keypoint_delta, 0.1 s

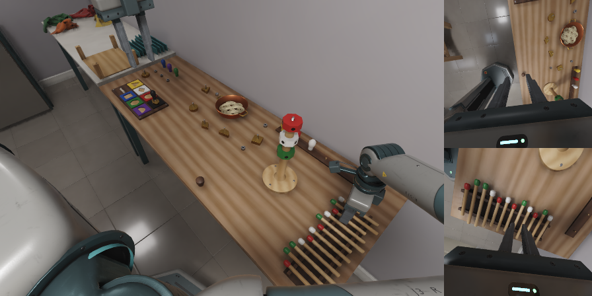R 342 680 328, 2 100 -2, 58 0 81, 20. L -241 305 628, 0 100 0, 76 0 65, 44. Base. Camera 803, -4 74 67, 100 5 0

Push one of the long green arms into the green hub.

R509552487486500511501500498 L500500500501499500501500500 B500500500
